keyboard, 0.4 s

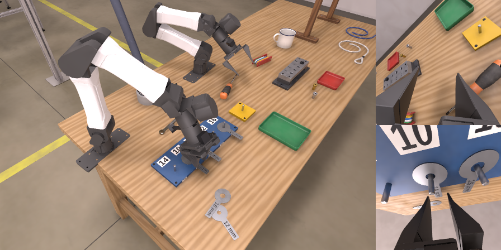R 39 669 475, 42 83 -37, 67 -1 74, 36. L 243 592 900, 64 60 -48, -74 64 -20, 75. Camera 706, 0 72 69, 100 0 0

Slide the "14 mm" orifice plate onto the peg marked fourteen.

R> d5 f16 s5
